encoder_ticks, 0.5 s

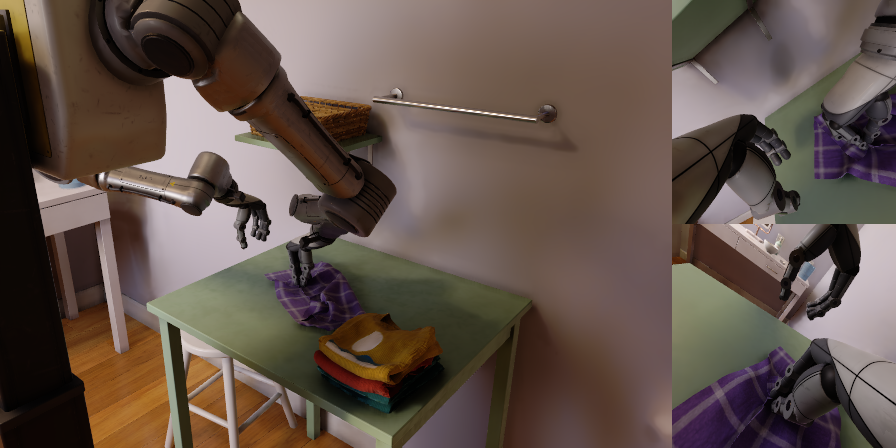R joints 42 18 -71 71 67 -36 -31, 570 43 17, 1 3 -100, 17 98 4, 0, tips 17 39 135, 26 52 135, 7 52 135, -11 51 132. L joints 19 38 -62 107 -5 -71 79, 534 171 104, 3 0 -100, -100 -9 -3, 44, tips 14 -21 134, 24 -81 136, 6 -81 135, -11 -81 131. Torso joints 905. Base. Camera -352 -831 662, 72 59 -36, 64 -77 0
2522,2253,1237,2854,2815,1641,1694,0,17,39,135,26,52,135,7,52,135,-11,51,132,2266,2478,1338,3268,1995,1241,2949,44,14,-21,134,24,-81,136,6,-81,135,-11,-81,131,905,0,0,2048

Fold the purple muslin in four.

2522,2258,1238,2871,2803,1634,1711,0,21,71,121,20,36,127,6,43,131,-11,51,132,2266,2478,1338,3269,1995,1241,2949,44,14,-21,134,24,-81,136,6,-81,135,-11,-81,131,905,0,0,2048
